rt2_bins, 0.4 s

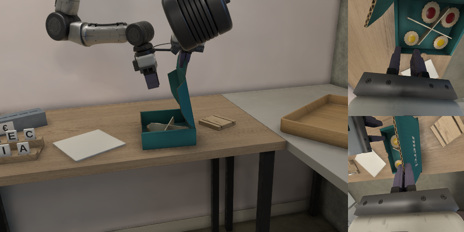R 238 -51 1047, -8 37 -92, 95 -26 -18, 2. L 176 71 963, 17 -6 -98, -38 -92 -1, 24. Base. Camera -139 -894 1181, 35 88 -32, 92 -39 -4

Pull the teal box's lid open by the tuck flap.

0 128 128 128 130 136 128 254 116 94 84 129 135 62 190 128 128 128
